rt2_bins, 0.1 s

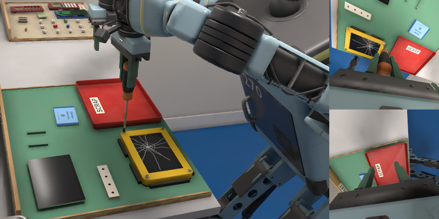R 417 -373 165, -2 -1 -100, -100 0 2, 56. L 439 -106 196, -2 -1 -100, 18 -98 0, 29. Base. Camera 758 813 708, -36 -78 -52, -93 35 13

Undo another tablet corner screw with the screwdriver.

0 128 128 128 128 128 128 126 128 128 128 128 128 173 255 128 128 128
